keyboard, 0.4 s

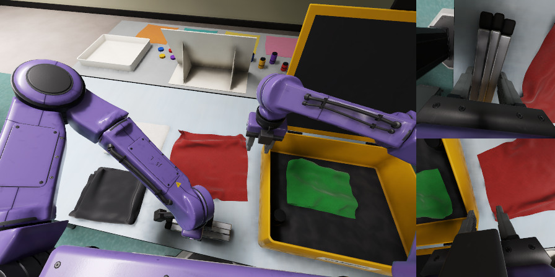R 152 473 307, 1 100 0, -98 1 18, 42. L -33 615 110, 0 100 0, 19 0 98, 48. Base. Head 6 54. Camera 644, 0 81 58, 100 0 0

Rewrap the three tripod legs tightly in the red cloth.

L> d7 r5 w47 q1 x19
